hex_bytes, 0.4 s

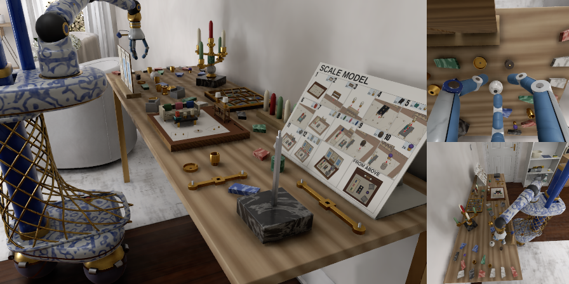R -416 333 1931, 0 100 -1, 14 1 99, 41, tips 0 -28 147, 25 14 147, -25 14 147. Base. Camera 1231, 0 40 92, 100 0 0

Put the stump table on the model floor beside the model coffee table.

8C6907A5A7FE7FE7F4B52800800800800800800800800800800800800
